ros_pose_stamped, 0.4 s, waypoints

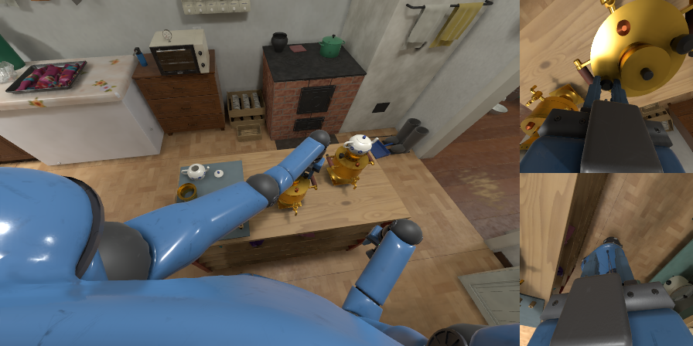R 385 -365 170, 7 -3 -100, -52 -85 -1, 32. L 626 -72 224, 0 0 -100, 27 96 0, 23. Base. Head 14 56. Camera 100 17 947, 55 14 -83, 25 -97 0
right_pose: {position: {x: 0.3847, y: -0.3646, z: 0.1696}, orientation: {x: 0.962, y: -0.270, z: 0.037, w: 0.008}}
right_gripper: {position: 0.0320}
left_pose: {position: {x: 0.6256, y: -0.0722, z: 0.2238}, orientation: {x: -0.138, y: -0.990, z: 0.000, w: 0.001}}
left_gripper: {position: 0.0226}
base: {forward: 0.0000, left: 0.0000, turn_left: 0.000}
head: {pan: 0.251, tilt: 0.971}

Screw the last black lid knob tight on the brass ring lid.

right_pose: {position: {x: 0.3848, y: -0.3645, z: 0.1696}, orientation: {x: 0.962, y: -0.270, z: 0.038, w: 0.008}}
left_pose: {position: {x: 0.6259, y: -0.0723, z: 0.2235}, orientation: {x: -0.138, y: -0.990, z: 0.000, w: 0.001}}
left_gripper: {position: 0.0376}
base: {forward: 0.0001, left: 0.0001, turn_left: 0.000}
